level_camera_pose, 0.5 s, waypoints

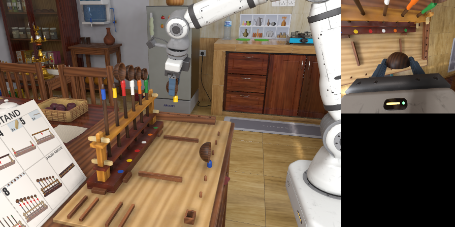R 9 274 963, -6 94 34, 25 -31 92, 61. Base. Camera 542, 0 36 93, 100 1 0
R502569491494594534525469592061 B500500500

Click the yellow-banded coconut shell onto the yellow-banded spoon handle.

R468542468492594534525469592051
